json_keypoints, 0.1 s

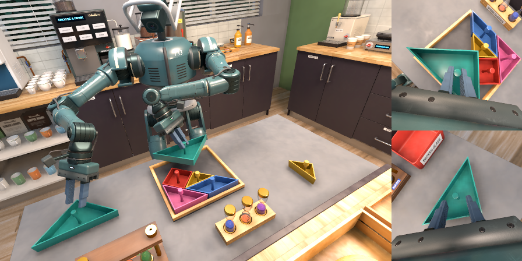R 621 -349 78, 47 -27 -84, -48 -88 1, 40. L 470 5 108, 34 41 -85, 76 -65 -1, 15. Base. Camera 1091 -29 561, -83 12 -54, 19 98 -8
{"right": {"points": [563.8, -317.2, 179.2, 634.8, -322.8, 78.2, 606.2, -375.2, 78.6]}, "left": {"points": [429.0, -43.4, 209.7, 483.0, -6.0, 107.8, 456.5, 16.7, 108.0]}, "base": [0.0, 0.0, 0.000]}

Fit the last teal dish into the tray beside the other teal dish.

{"right": {"points": [563.7, -316.9, 179.9, 634.8, -322.3, 78.9, 606.2, -374.8, 79.3]}, "left": {"points": [428.7, -48.5, 202.2, 476.9, -6.7, 100.1, 461.6, 6.3, 100.2]}, "base": [-0.1, 0.1, 0.000]}
